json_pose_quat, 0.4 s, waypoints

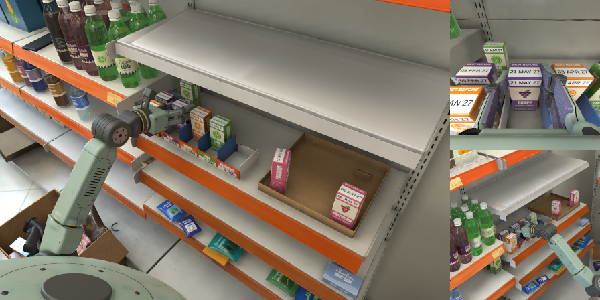R 832 156 859, 87 -40 -29, -42 -91 0, 51. Base. Camera 70 -172 1417, 72 19 -67, 22 -97 -4
{"arm": {"position": [0.832, 0.156, 0.859], "rotation": [0.129, 0.784, -0.173, 0.583], "gripper": 0.051}, "base": [0.000, 0.000, 0.000]}

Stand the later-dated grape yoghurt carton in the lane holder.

{"arm": {"rotation": [0.126, 0.785, -0.175, 0.581], "gripper": 0.058}}
